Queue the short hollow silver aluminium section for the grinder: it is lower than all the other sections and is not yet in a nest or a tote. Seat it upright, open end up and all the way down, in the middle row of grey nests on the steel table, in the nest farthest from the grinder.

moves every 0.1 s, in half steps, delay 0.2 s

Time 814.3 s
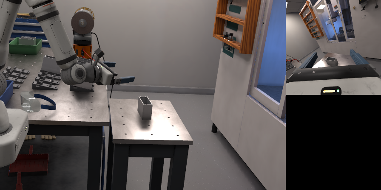C518 R488589589571507570567524430110e399505546

hold
R502504506496496501500
R507510517493492504500
R513518528485486507500
R517524537480480508500
R520528540475478508500
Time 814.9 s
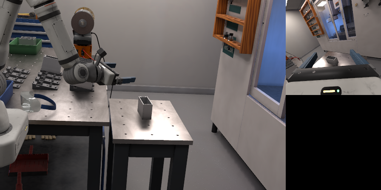C518 R490591592566513574571522433110e400505547

R521530542475476508500
R522528544473474506500
R524528545472474504500
R524526545473474502500
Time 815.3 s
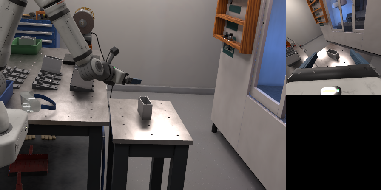C518 R494597601551531580581514443110e406507549

R524526545475474501500
R527526546475472501500
R527528546475470501500
R527528548477470501500
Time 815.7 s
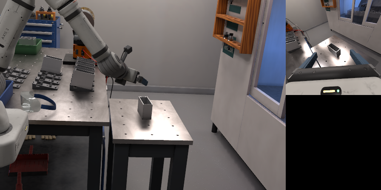C518 R500603611534547581591506458110e414510553

R527528548479470500500
R527530548479470500500
R528532550479470500500
R528534550479470500500
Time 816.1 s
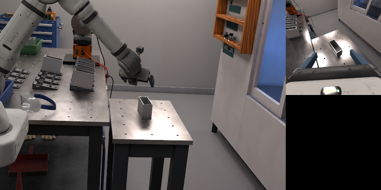C518 R506609622516561578598501479110e425517559

R526536551479470498500
R523540547479470498500
R520544546479472498500
R517544541480478498500
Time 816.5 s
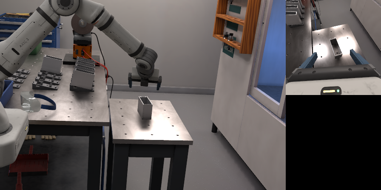C518 R512617632499573568600499502110e436527567

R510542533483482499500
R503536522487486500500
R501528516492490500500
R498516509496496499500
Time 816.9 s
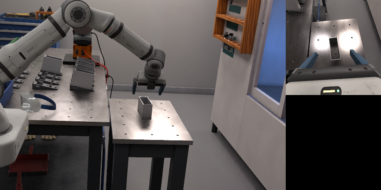C518 R514626640491581557599500517110e443537575

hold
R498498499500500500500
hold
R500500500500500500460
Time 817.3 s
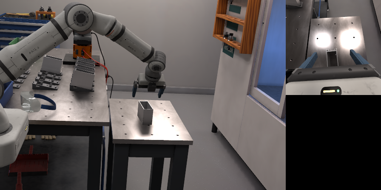C518 R514628641489582556598500519110e444539576

R499508490
R498518471500498500500
R499532456
R500546452500498500500
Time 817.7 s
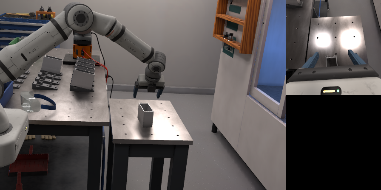C518 R514630638489583555598500519090e444539575

R499556461500498500500
R498558471
R499550484
R500538492
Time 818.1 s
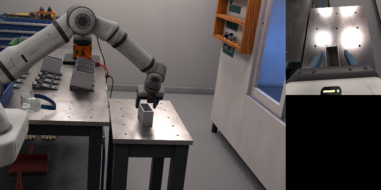C518 R514641630488582555598500520070e448542572

R499524496
hold
R500500500
R500498500500500500460
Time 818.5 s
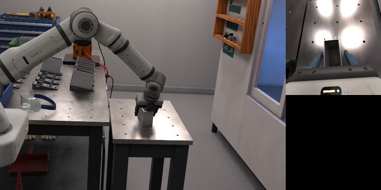C518 R514647629488582555598500520070e449544572

R500498500500500500460
R500498500500500500460
hold
R500500500500500500460
R500500500500500500460
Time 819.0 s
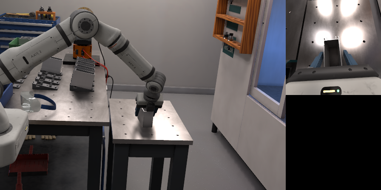C518 R514647629488583555598500520057e449544572

R500500500500500500460
R500500500500500500490
R500500500500500500490
R500500500500500500490
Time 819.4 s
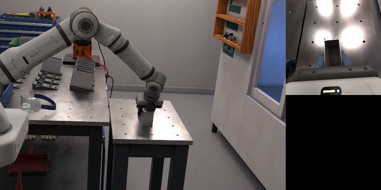C518 R514647629488582555598500521044e449544572

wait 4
R496484501
R493466504
R481442512502494499500
R468430518504488501500
R450424528506484500500
R433424535507482502500
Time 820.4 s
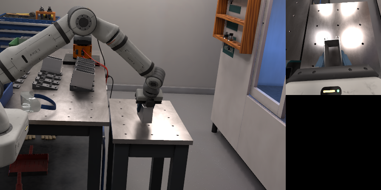C518 R511639630487582556597500523044e445538572

R420430541506478505500
R413440543504476505500
R409450544502474506500
R406456547502474506500
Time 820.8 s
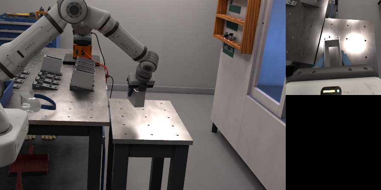C518 R496624638478579557593500537044e435529574

R404464548504472507500
R404468548504472507500
R404474548502472506500
R402476551501472504500
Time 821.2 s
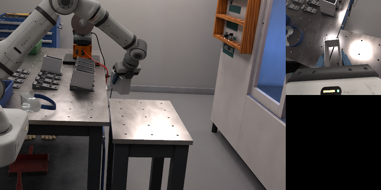C518 R476615649463577552584503555044e426524579

R401480551502470506500
R402486551504470505500
R405490552503470503500
R403492552501472504500
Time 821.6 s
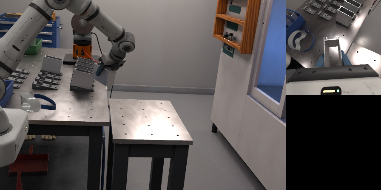C518 R455611660450575543570505571044e419522585

R404494554501472504500
R406496556503470503500
R408500555503470503500
R409504557503470503500
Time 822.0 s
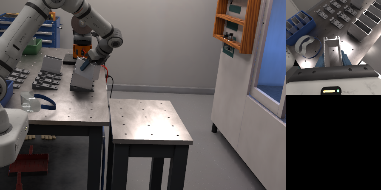C518 R434609672441574532553505585044e413523593

R409506559501472504500
R411510558501472504500
R414512560503472503500
R416516561503472503500
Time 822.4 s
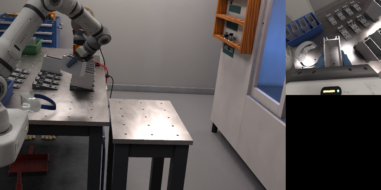C518 R414611684433572519532505594044e407528605

R417522563503474503500
R419526564503476503500
R424530565502476501500
R429534563502476501500
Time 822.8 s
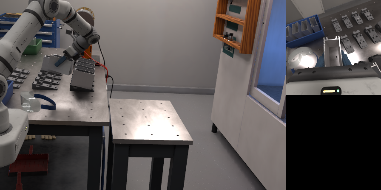C518 R396615698429570506512504599044e402538618

R440540558505480503500
R453542552505484503500
R466538540502488501500
R476534530502492501500
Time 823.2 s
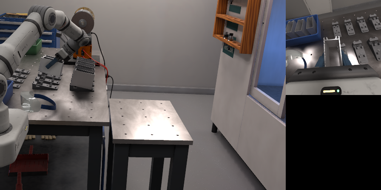C518 R382623711428570495495502600044e397554631

R483526520502496501500
R491520513500498500500
hold
hold
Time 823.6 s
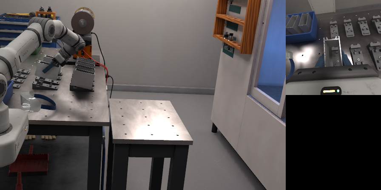C518 R377630717428569492490500599044e395564636

hold
hold
R495510506502498499500
R491522511
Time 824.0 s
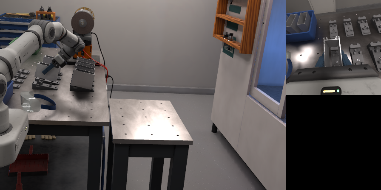C518 R377631718428569492489501599044e395564636

R491526511
R494524506
R494520502
R496516499502500499500
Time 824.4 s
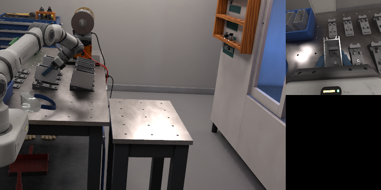C518 R375635720429570492488500599044e395569638

R498514499
R498512499
R498514501
R498512501
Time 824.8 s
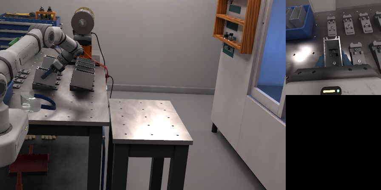C518 R374639720429570492488499599044e394570639

R499506498
R499504498
hold
hold
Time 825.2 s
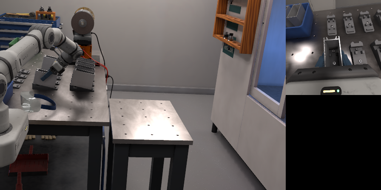C518 R374641720429570492488499599044e394570639

R498504501500500500517
hold
hold
hold
hold
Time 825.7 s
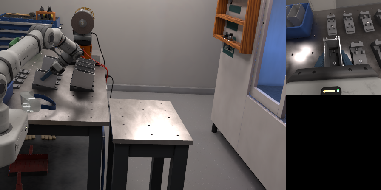C518 R374641720429570492488500599056e394571639

hold
R504490499500500500527
R508474500
R513450500
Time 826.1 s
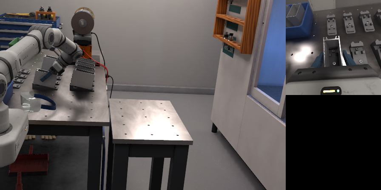C518 R374641720429570492488499599069e394570639

R515430502
R515422502
R513426502
R511438503
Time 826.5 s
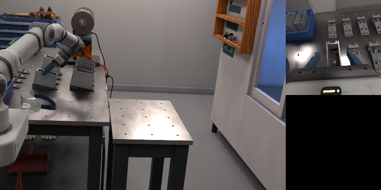C518 R377627720429570492488499599088e395566637

R507452502
R504468501
hold
hold
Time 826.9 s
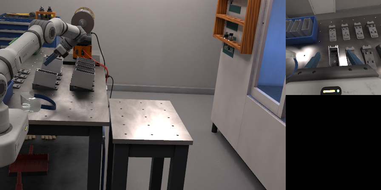C518 R379617720429570492488499599088e396564636

hold
hold
hold
hold
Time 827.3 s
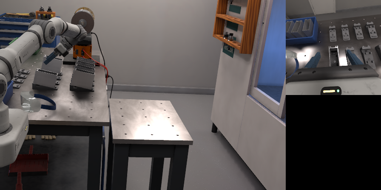C518 R379616720429570492488499599088e396564636

hold
hold
hold
hold
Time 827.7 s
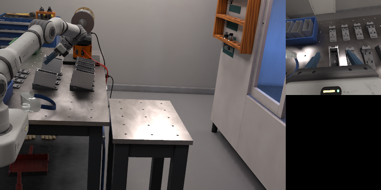C518 R379617720429570492488499599088e396564636

hold
hold
hold
hold
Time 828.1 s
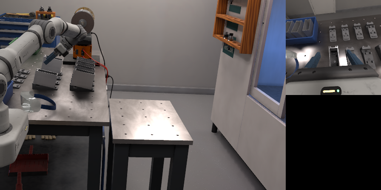C518 R379617720429570492488499599088e396564636

done
